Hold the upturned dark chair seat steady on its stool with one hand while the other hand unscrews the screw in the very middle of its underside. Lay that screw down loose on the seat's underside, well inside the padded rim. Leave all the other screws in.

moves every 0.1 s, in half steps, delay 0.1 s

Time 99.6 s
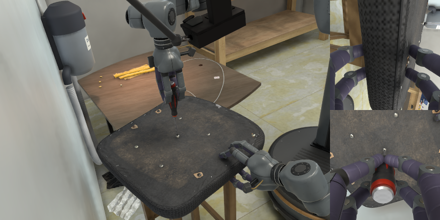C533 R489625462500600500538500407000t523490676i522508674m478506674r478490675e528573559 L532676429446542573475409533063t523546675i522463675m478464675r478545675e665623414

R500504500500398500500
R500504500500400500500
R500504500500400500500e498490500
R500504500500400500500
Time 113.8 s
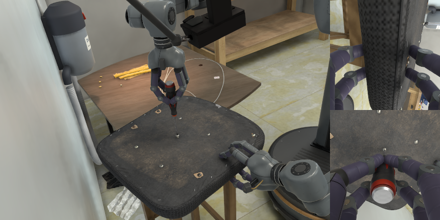C533 R489625462500600500599500485000t523490675i522508674m478507674r478490674e527571560 L532676429446542573474409533063t522546675i522463675m478464675r478545675e665623414

R500504500500400500500 Li502543483m502544481r502452486
R500502500500400500500 Li502543483m502544481r502452486
R500502500500400500500 Li502543483m502544481r502452486
R500502500500400500500 Li502543483m502544481r502452486
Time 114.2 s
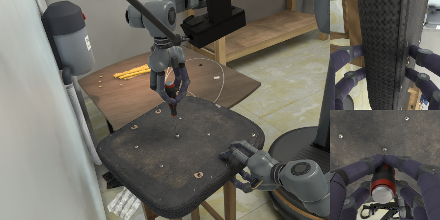C533 R489625462500600500582500557000t523490675i522508674m478507674r478490674e527570560 L532676429446542573474409533063t522546675i522463675m478464675r478545675e665623414

R500502500500400500500 Li502543483m502544481r502452486
R500504500500400500500 Li502543483m502544481r502452486
R500504500500400498500 Li502543483m502544481r502452486
R500502500500400498500 Li502543483m502544481r502452486
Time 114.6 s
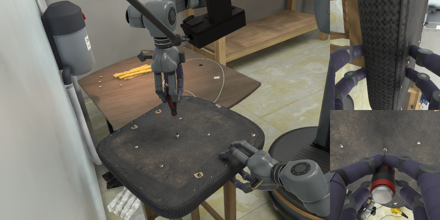C533 R489625461500600500520500598000t523490675i522508674m478507674r478490674e527570560 L532676429446542573474409533063t522545675i522463675m478463675r478545675e665623414

R500502500500400500500 Li502543483m502544481r502452486
R500504500500400500500 Li502543483m502544481r502452486
R500502500500400500500 Li502543483m502544481r502452486
R500502500500402500500e500490504 Li502543483m502544481r502452486
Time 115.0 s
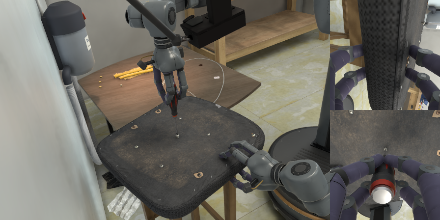C533 R489625461500600500447500585000t523490675i522508674m478507674r478490674e527569560 L532676429446542573474409533063t522545675i522463675m478463675r478545675e665623414

R500504500500402500500 Li502543483m502544481r502452486
R498502502500400500500 Li502543483m502544481r502452486
R498502502500400500500 Li502543483m502544481r502452486
R498504500500400500500 Li502543483m502544481r502452486
